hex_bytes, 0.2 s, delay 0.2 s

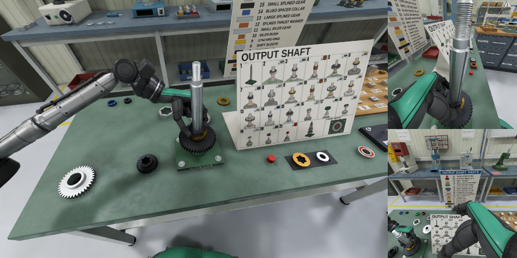R 300 -30 279, -61 79 7, 11 0 99, 96, tips 15 -12 123, 21 106 124, 4 106 125, -13 107 122, -28 104 102. L 0 312 283, 36 79 -49, -80 -1 -60, 28, tips 15 -17 124, 14 -74 125, 6 -45 62, -10 -42 56, -22 -41 51. Base. Camera 431, -2 75 66, 100 3 0

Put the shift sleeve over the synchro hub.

8008008008008008000008008008008008008008008008008008008008008008006BC80A6CE85480278A95A7FF7F88017F68018018007F882580180683F800800800800800800
